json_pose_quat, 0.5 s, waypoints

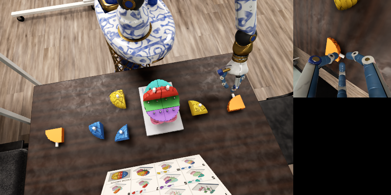R 477 314 821, 44 -12 -89, -76 49 -43, 24, tips 0 -20 146, 17 10 146, -18 10 147. Base. Camera 635 -189 1566, -36 14 -92, 43 90 -3
{"arm": {"position": [0.477, 0.314, 0.821], "rotation": [0.165, -0.479, 0.847, -0.162], "gripper": 0.024, "thumb": [0.000, -0.020, 0.146], "index": [0.017, 0.010, 0.146], "middle": [-0.018, 0.010, 0.147]}, "base": [0.000, 0.000, 0.000]}

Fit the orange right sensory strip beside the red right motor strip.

{"arm": {"position": [0.486, 0.342, 0.800], "rotation": [0.161, -0.584, 0.770, -0.201], "middle": [-0.018, 0.011, 0.147]}}
